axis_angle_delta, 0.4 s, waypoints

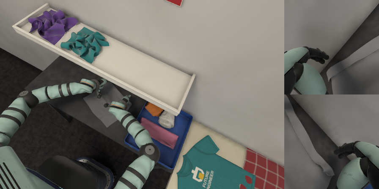R 618 -33 844, 6 0 -100, 100 0 6, 81, tips 13 -20 98, 18 97 100, 3 98 100. L 658 147 847, 11 -1 -99, -99 10 -11, 81, tips 13 22 97, 18 -97 99, 3 -99 100. Base. Camera 268 -220 1776, 45 11 -89, 46 -88 12

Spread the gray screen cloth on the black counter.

right position: -0.3 0.1 -0.1; rotation: -0.16 0.99 0.04 0.1; gripper: 8.0; thumb: 0.0 0.3 0.1; index: 0.0 -0.4 0.2; middle: 0.0 -0.4 0.2
left position: -0.1 -0.1 -0.1; rotation: 0.08 1.00 0.01 0.4; gripper: 8.0; thumb: 0.0 -0.5 0.3; index: 0.0 0.4 0.2; middle: 0.0 0.3 0.2
base: 0.0 0.0 0.0
